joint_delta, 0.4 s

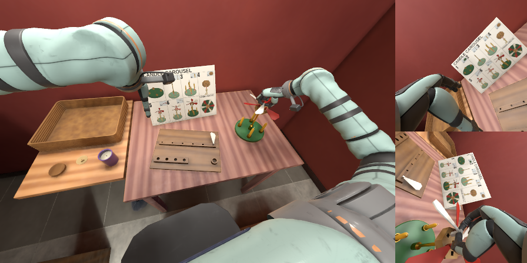R joints 2 71 18 104 101 -79 -6, 451 -488 209, 14 -17 -97, 85 52 3, 0, tips 15 31 90, 16 45 92, 5 38 53. L joints 106 41 -72 110 105 -112 128, 467 -2 335, 0 0 -100, -100 0 0, 81, tips 13 10 103, 18 -89 104, 3 -90 105. Torso joints 247. Camera 130 -31 604, 55 -24 -80, -35 -94 4

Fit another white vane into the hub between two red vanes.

R498499498502488504513500t501505497i501494497m500500500
